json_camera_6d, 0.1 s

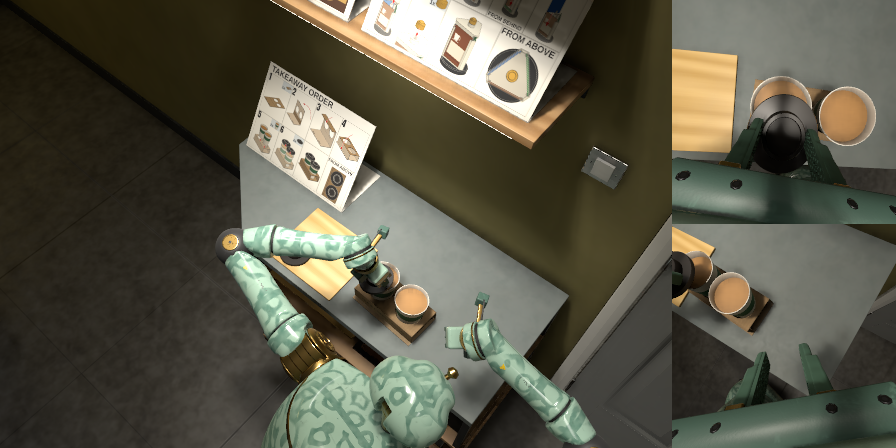R 298 261 1506, 0 13 99, 100 -2 0, 36. L 106 132 1666, 27 34 90, 65 62 -43, 49. Base. Camera 1615, -1 -57 -82
{"right": {"position": [0.298, 0.261, 1.506], "rotation": [-0.015, -0.992, 0.128, 1.000, -0.015, -0.001], "gripper": 0.036}, "left": {"position": [0.106, 0.132, 1.666], "rotation": [0.706, -0.707, 0.050, 0.654, 0.623, -0.429], "gripper": 0.049}, "base": [0.000, 0.000, 0.000]}

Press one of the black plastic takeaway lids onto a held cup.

{"right": {"position": [0.298, 0.261, 1.506], "rotation": [-0.015, -0.992, 0.128, 1.000, -0.015, 0.001], "gripper": 0.036}, "left": {"position": [0.123, 0.142, 1.662], "rotation": [0.723, -0.690, 0.038, 0.630, 0.635, -0.447], "gripper": 0.048}, "base": [0.000, 0.000, 0.000]}
